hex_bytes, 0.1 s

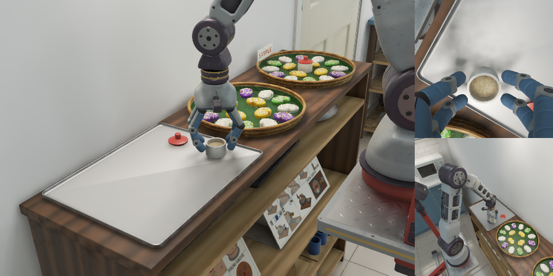R 5 506 953, -1 100 0, -100 -1 -7, 48, tips 18 -32 147, 18 32 147, -18 32 147, -18 -32 147. Camera 544, -1 46 89, 100 3 0

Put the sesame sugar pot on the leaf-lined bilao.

80180080A8008008009EF800800800800800800800800800800800800
